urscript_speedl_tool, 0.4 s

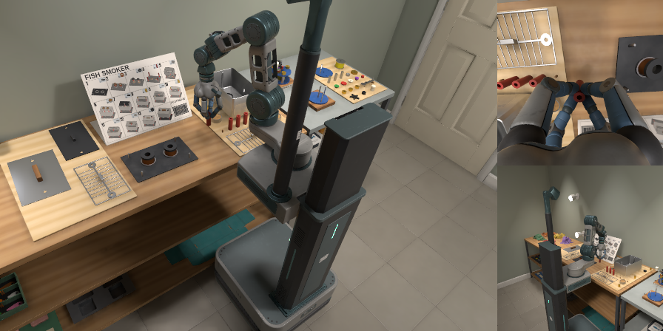R -89 933 1304, 6 99 -10, -98 8 20, 13, tips 0 -16 157, 14 0 156, 0 16 157, -18 0 157. Base. Camera 1063, 6 68 73, 100 -9 0

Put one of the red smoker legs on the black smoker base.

speedl(in_tool([0.154, 0.171, -0.001, -0.01, -0.02, 0.02]), a=5)
rq_move(255)
set_thumb([0.000, 0.000, 0.000])
set_index([0.000, 0.000, 0.000])
set_middle([0.000, 0.000, 0.000])
set_ring([0.000, 0.000, 0.000])
set_base([0.000, 0.000, 0.000])
